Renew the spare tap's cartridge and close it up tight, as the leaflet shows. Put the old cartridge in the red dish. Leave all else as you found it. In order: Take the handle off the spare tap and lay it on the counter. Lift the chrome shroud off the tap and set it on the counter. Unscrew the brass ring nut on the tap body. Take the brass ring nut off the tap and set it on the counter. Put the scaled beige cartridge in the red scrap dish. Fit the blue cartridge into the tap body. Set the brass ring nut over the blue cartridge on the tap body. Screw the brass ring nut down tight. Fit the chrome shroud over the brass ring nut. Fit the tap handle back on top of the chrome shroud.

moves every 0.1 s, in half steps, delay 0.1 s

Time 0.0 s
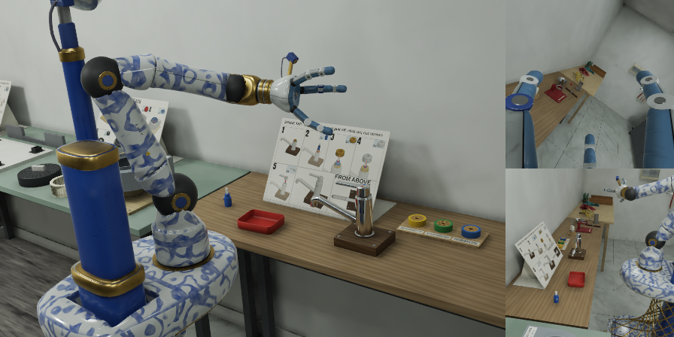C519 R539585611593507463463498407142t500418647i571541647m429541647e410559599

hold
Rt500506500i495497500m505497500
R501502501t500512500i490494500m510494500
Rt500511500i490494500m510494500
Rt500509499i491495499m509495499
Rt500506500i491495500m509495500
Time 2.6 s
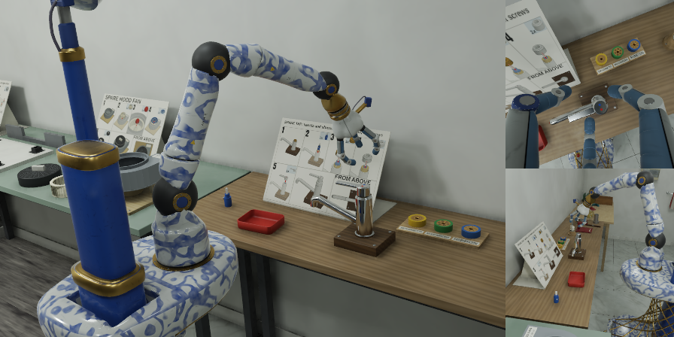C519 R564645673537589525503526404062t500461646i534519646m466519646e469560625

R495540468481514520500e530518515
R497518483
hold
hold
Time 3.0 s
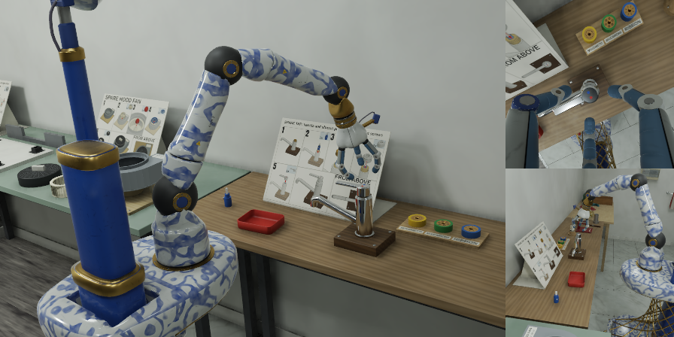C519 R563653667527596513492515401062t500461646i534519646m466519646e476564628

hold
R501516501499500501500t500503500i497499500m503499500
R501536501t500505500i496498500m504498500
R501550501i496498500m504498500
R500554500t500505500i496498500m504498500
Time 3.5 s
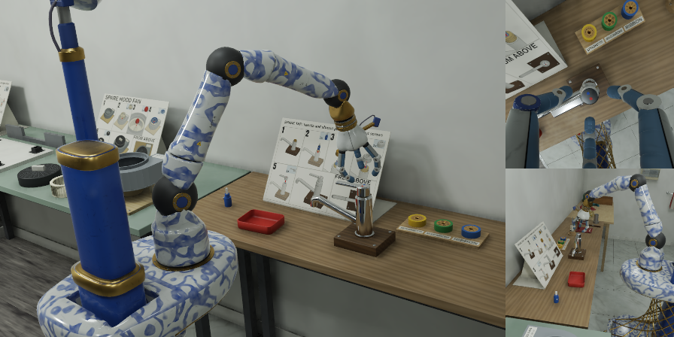C519 R563656667526596512492514401057t500464646i532518646m468519646e478565629

R500548500t500505500i496498500m504498500
R500538500t500504500i496498500m504498500
R500520500t500504500i496498500m504497500
Rt500504500i496498500m504497500
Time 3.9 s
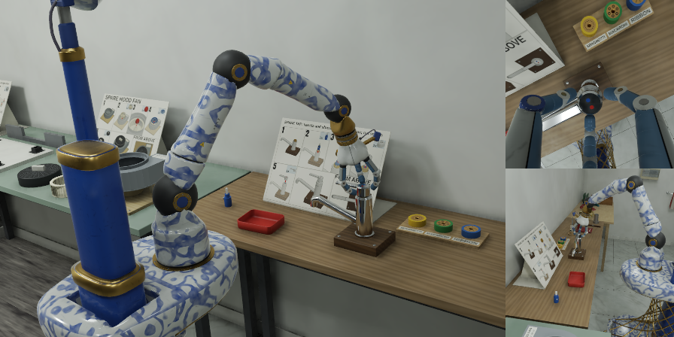C519 R563666667526596512492514401046t500470646i527516646m473516646e481567631

R500500500t500504500i496497500m504498500
Rt500504500i496497500m504498500
Rt500504500i496497500m504498500
Rt500506498i493496497m508495497
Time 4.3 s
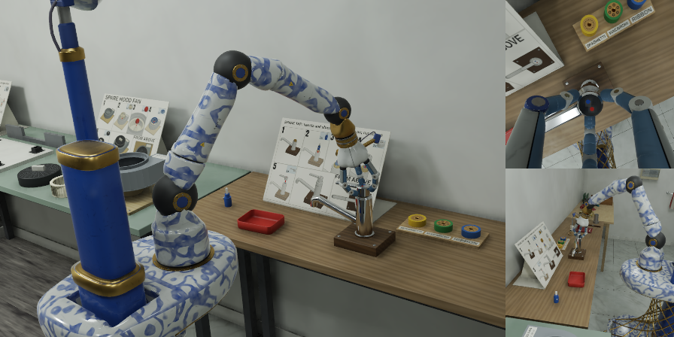C519 R563667667526596512492514401036t500475647i523513647m477513647e481568631

Rt500518491i477486487m524486487
Rt500530483i464479473m536479473
Rt500532480i461478469m539478469
Rt500531481m538478470
Ri462479470
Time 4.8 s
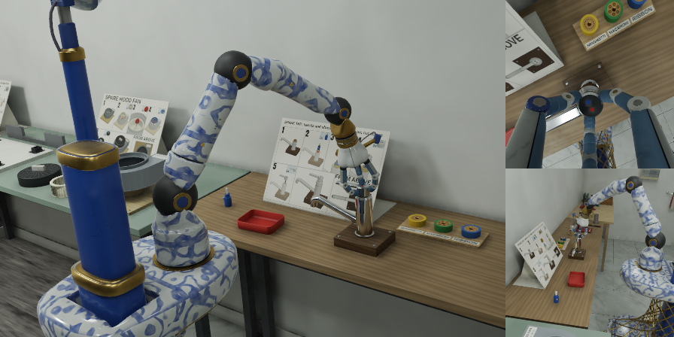C519 R563667667526596512492514401032t500477645i521512646m479512645e482568631

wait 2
R499492499
R499484499
R500474497
R503470497
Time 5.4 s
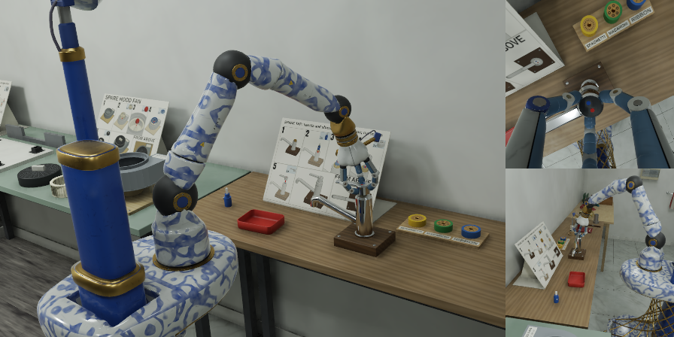C519 R563666667526596512492514401031t500478645i521512645m479512646e481567631

R514462488
R529456476500500497500t500528483m539479470
R550470454499500496500
R567490440498500493500
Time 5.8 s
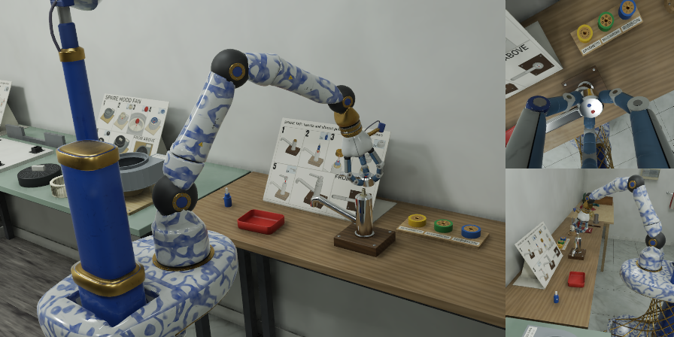C519 R567658664527595512492514401030t500478644i520512645m479512645e480566629

R578510431496502490500
R578524428494502489500
R573544434494500492500
R566562441496500496500e561546481
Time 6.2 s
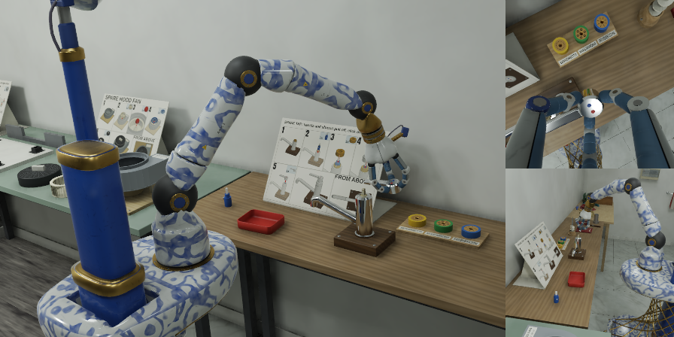C519 R583661649533594509492512401030t500478644i520512645m479512645e488571626

R556580451496500504500
R543592461497500511500
R534602471500500517500
R525606480500500520500
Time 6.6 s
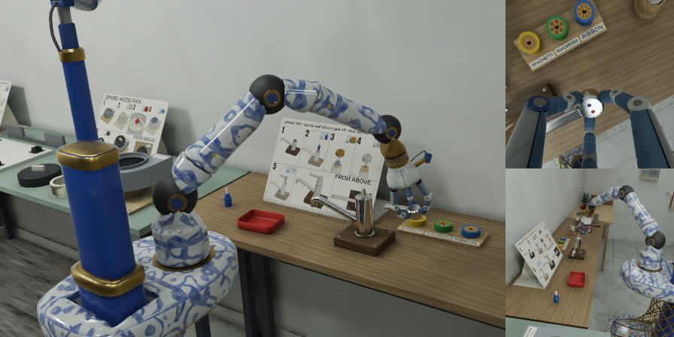C519 R594678640528596507492509401030t500478644i520512645m479512645e501583623

R520604483500500520500
R515596487500500514500
R508578491499500507500
R504560496
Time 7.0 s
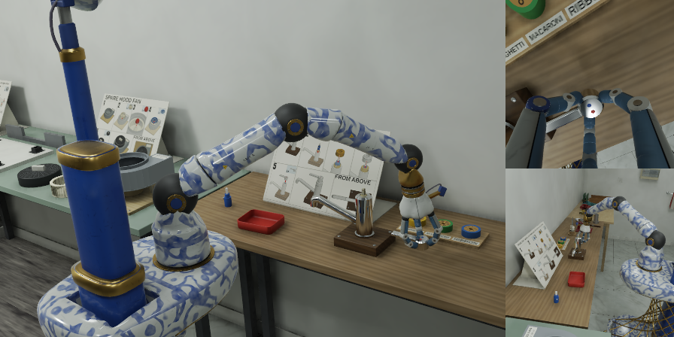C519 R598699636515599507491508401030t500478644i520512645m479512645e514601622

R500542500
R500528500t500528484i462480470m539480470
R500514500
hold
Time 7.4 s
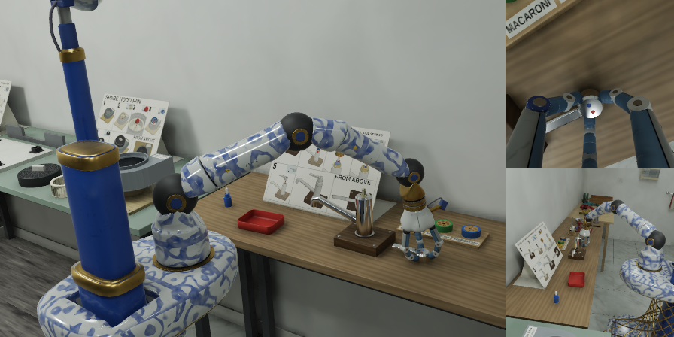C519 R598707636515599506491507401030t500478645i520512645m479512645e517607623

hold
Rt500515493i478489488m523489488
R500504500t500501500i499500500m501500500
R500502500t500499500i501500500m499500500
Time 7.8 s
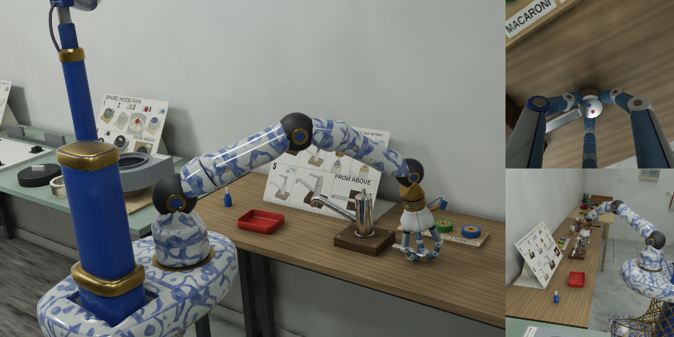C519 R598707636515599506491507401031t500478645i521512645m479512645e517607623

Rt500499499i501501500m499501500
Rt500499499m499501500
R499494499t500499500i501501500m499501500
R499474501t500491500i508505500m493505500
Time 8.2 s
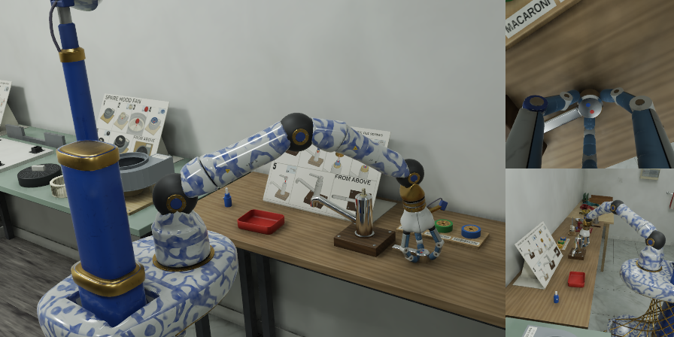C519 R598707636515599506491507401037t500475645i523513646m476513646e517608623

R497450503t500484501i511506500m490506500
R489428509501504499500t500488502i509505501m491505501
R480412517501510496500t500494501i506503501
R471402527503516489500
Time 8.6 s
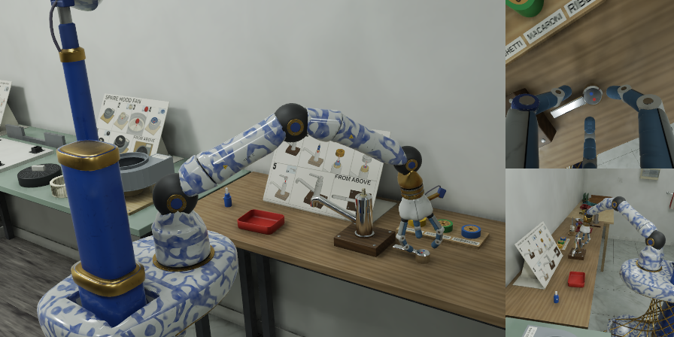C519 R596696637516598506489508401061t500461647i533519646m467519646e514601623

R462400533504520482500e431402514
R455402537508520480500
R448408545510520481500
R440420553511520491500
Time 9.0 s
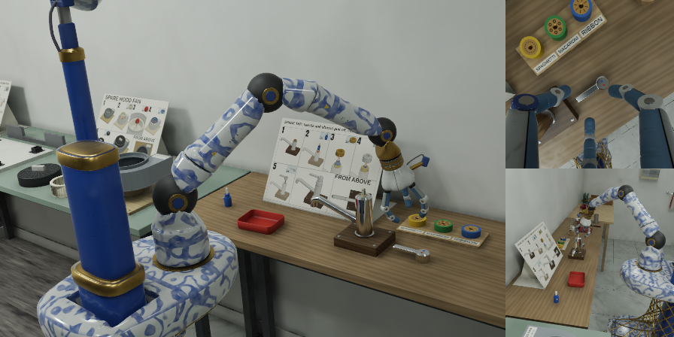C519 R589675644530595507477515404063t500460646i534520647m466520647e500582625

R433432560511522503500
R429452568509522517500
R426470573502520530500
R433492566495518540500
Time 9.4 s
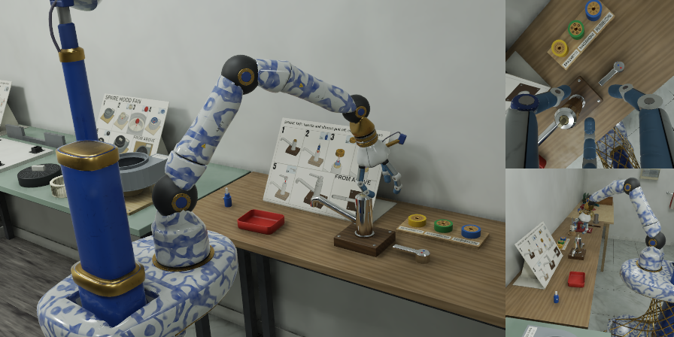C519 R574663657528596509462520410063t500460646i535520647m466520647e486570630

R446512556489516543500
R468538536488510536500
R485558519490504524500
R494562506496500513500
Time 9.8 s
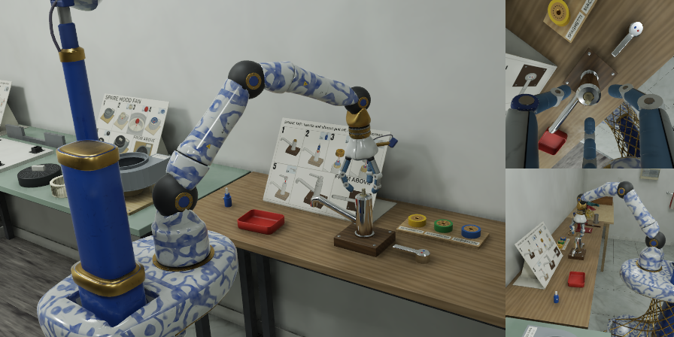C519 R564667667504600500450502413063t500460646i535520647m466520647e489576638

R499552501
R499530499
hold
R500500500500500500500
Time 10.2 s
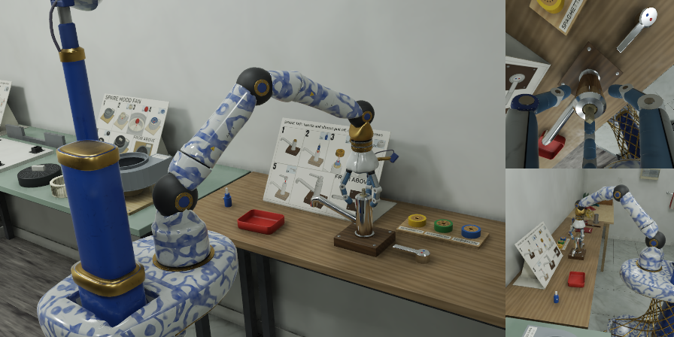C519 R563676667500600499451499413063t500460646i535520647m466520647e494581641

hold
hold
R500500500t500502500i497499500m503499500
R500502500t500505500i495498500m505498500
Rm505497500
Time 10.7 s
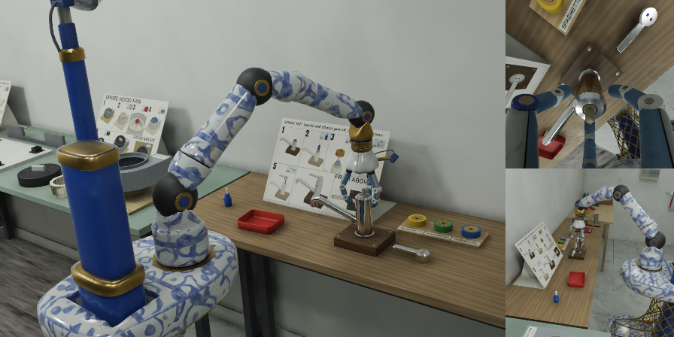C519 R563676667500600499451499413062t500461646i534519647m466519647e494581641

Rt500505500i495497500m504497500
Rt500505500i495497500m504497500
Rt500504500i495497500m504497500
Rt500504500i495497500m505498500
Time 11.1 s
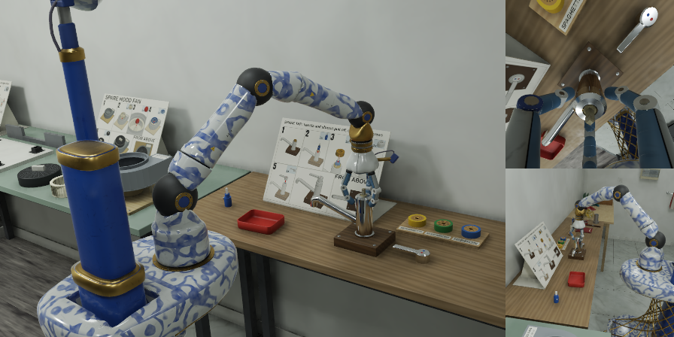C519 R564676667500600499451499413049t500467646i528516647m472516647e494581641

Rt500504500i500499500m501500500
Rt500501500i498499499m502499499
Rt500513495i482490492m518490492
R500494500t500525488i467481480m533481480
R500486500t500533482i459476469m541476470
R500474500
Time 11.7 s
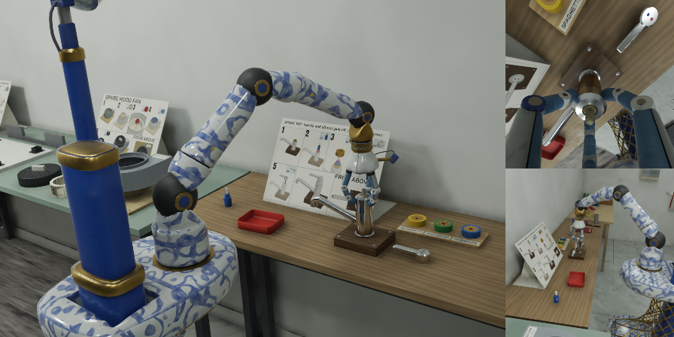C519 R564676667500600499451499413041t500472646i525514646m475514646e494581641

R499466499i460478471m540478471e497490489
R500456500
R497444500
R486440500503502494500
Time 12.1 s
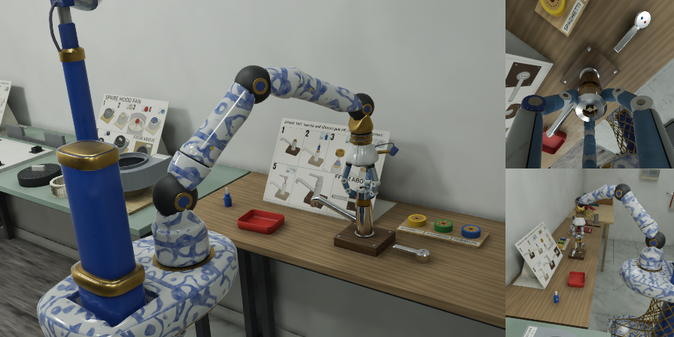C519 R564669667500600499451499413040t500473645i524514646m475514646e492579639

R467446499507504487500
R438466498514508477500
R409488499518512470500
R394510497519516471500
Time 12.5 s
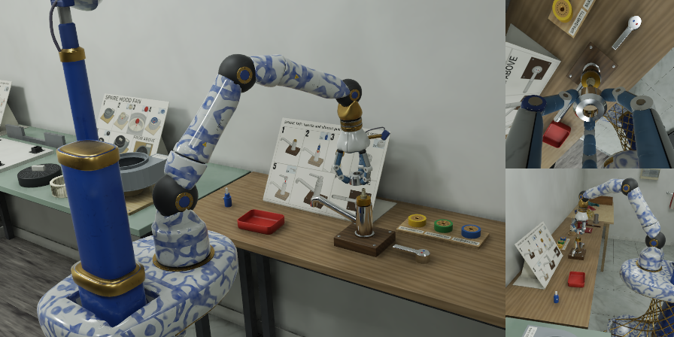C519 R557659667509599505448509415040t500473645i524514646m475514646e481569635

R392528496518518479500
R398550496514518491500
R408566497509516506500
R422580500499516518500
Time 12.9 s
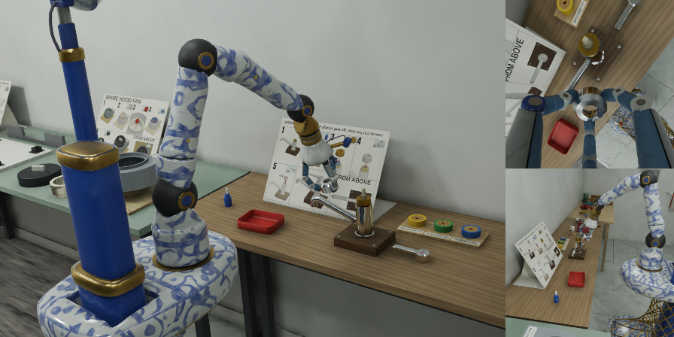C519 R536664667527595515441528424040t500473645i524514646m475514646e460558626

R436592502491516527500
R448600502486516531500
R455602501484516531500e549542581
R459598499486514526500e538548590
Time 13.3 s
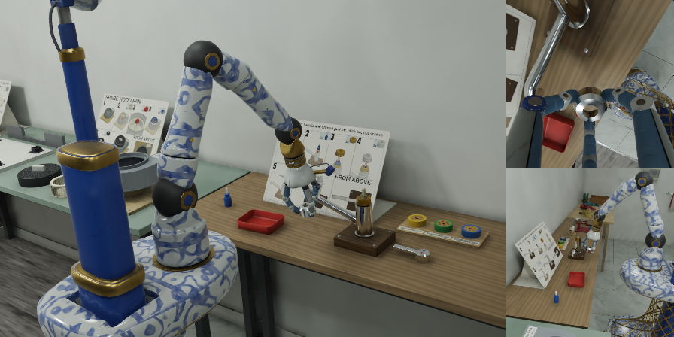C519 R521683667513599508429515431040t500473645i524514646m475514646e466561634

R465592502490512516500e527550584
R477576500496508507500i460478471m541478471e522544563
R487560499e519536544
R496544499
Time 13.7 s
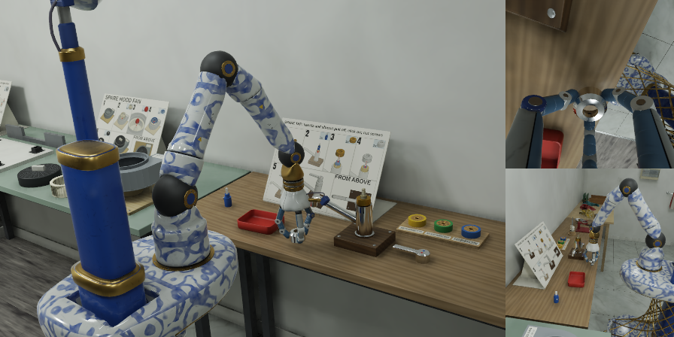C519 R514702666500600500422500437040t500473645i524514646m475514646e472571651

R499530499500500500500
R500514500
hold
R500504500
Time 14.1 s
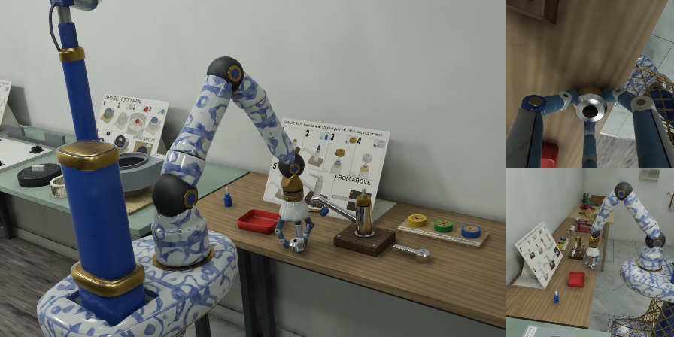C519 R513708666499600499422499437040t500473645i524514646m475514646e475575654

hold
Rt500524489i467482481m533483481
Rt500508497i488493496m513494496
R500502500t500499500i500500501m500500501
Rt500499500i501500500m499500500
R500500500t500499500i501501500m499501500
Rt500499500i501501500m499501500
R500494500t500497500i503502500m497502500
R500478500t500496500
R501456501t500498500i503502500m497502500
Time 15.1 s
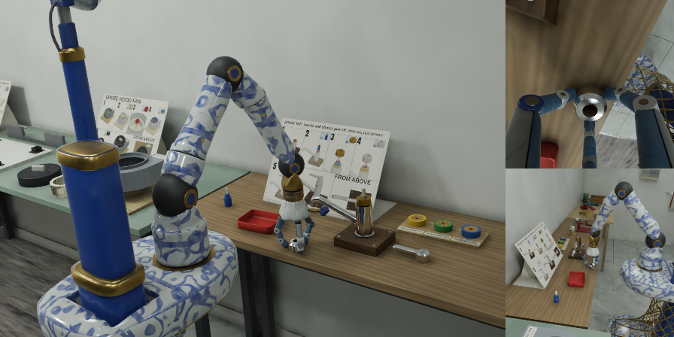C519 R513708666500600500422499437049t500468645i528517646m471516646e475575654

R508436500503504494500t500498501i502501500
R518422501508506489500
R530412498514510483500t500498501i501500500
R541408498518514476500
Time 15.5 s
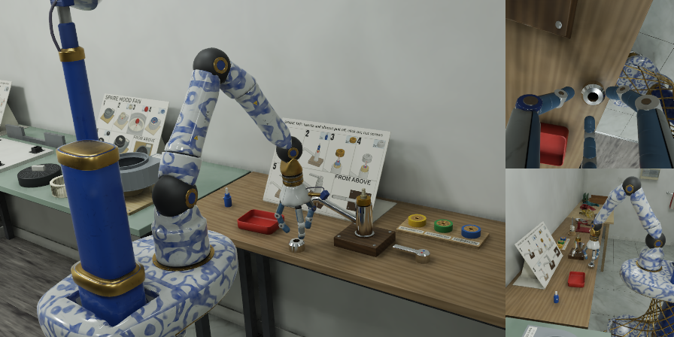C519 R516694666505600504421507440054t500465646i530518647m469518646e467568648

R548408499518516473500
R554412499518516476500
R564418500512516484500
R575428500506518494500
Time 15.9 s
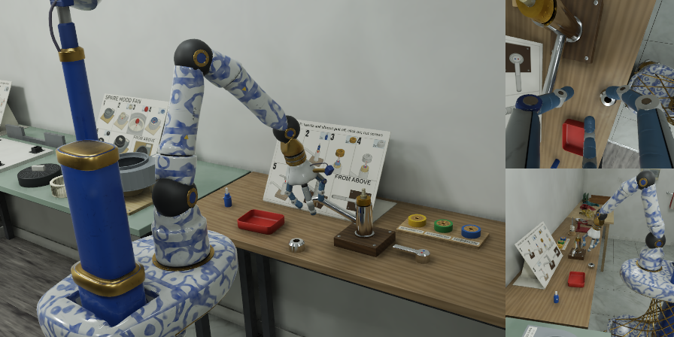C519 R527675667523596515417528451055t500465647i531518647m469518646e458559636

R586442503496518507500
R596454504489518520500
R605468504486518528500
R603482503485516530500e608576561
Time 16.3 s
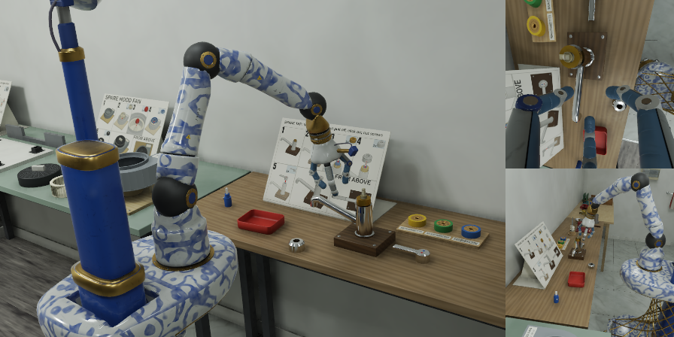C519 R545663667517598509410519462055t500465647i531518647m469518646e463562640

R589504503488514527500
R571522502492512520500
R542542502496506510500
R520556500
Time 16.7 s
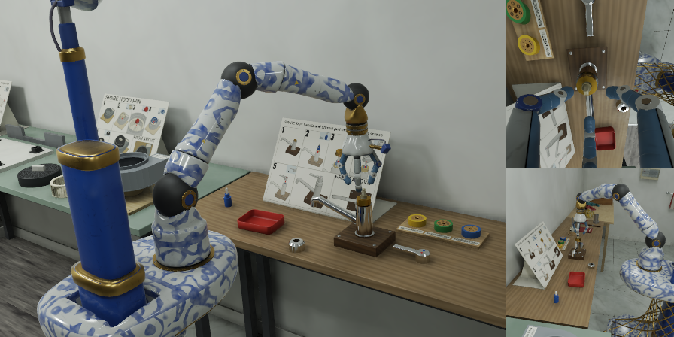C519 R562664667500600499405500470055t500465647i531518647m469518646e484578650

R506556500
R501548499
R500528500
hold
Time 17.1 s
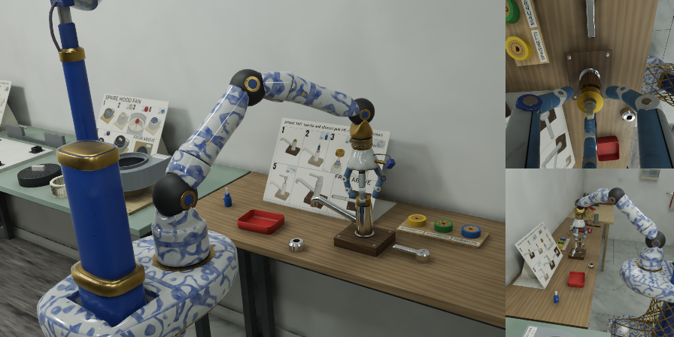C519 R564675667500600499405499470055t500465647i531518647m469518646e489584653

hold
hold
R500502500t500503500i498499500m502499500
R500502497t500505500i496498500m504498500
R500502497t500505500m504498500
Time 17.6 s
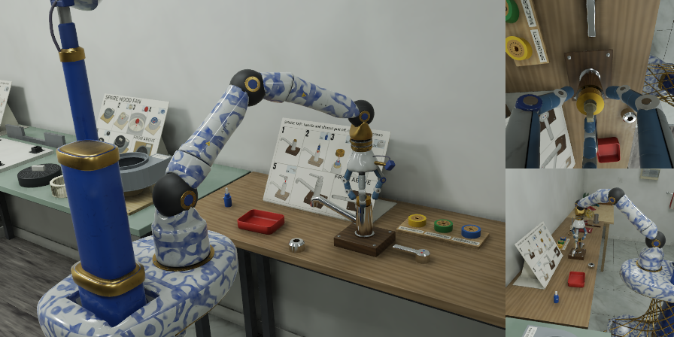C519 R563676667500600499405500470054t500465647i531518647m469518646e489584653

Rt500505500i496498500m504498500
Rt500505500i496498500m504498500
Rt500505500i496498500m504498500
Rt500505500i496497500m504498500
